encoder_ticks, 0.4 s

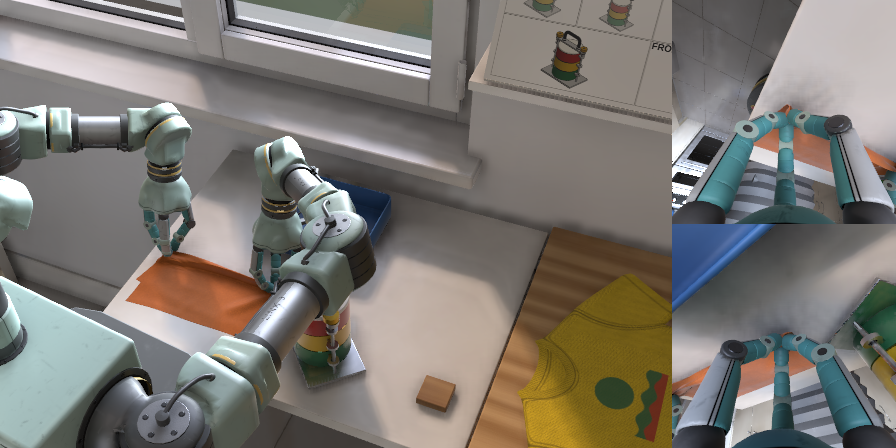R joints 88 5 -103 63 -107 105 -13, 523 -16 24, -27 -3 -96, -79 -57 23, 1, tips 0 -11 146, 5 2 147, -9 2 147. L joints 88 35 -100 82 -112 107 -13, 505 214 24, -27 -2 -96, 87 -44 -23, 0, tips 0 13 145, 2 -1 146, -9 -2 146. Torso joints 265. Base. Camera -309 -677 1205, 60 38 -70, 50 -86 -4
3055,2109,873,2759,835,3248,1900,1,0,-11,146,5,2,147,-9,2,147,3044,2441,910,2980,773,3260,1896,0,0,13,145,2,-1,146,-9,-2,146,265,0,0,2048

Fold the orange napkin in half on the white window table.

3054,2099,868,2731,836,3249,1881,23,0,10,133,-23,-13,124,19,-11,125,3043,2432,908,2958,772,3258,1885,19,0,-6,134,-22,13,125,19,11,126,265,0,0,2048
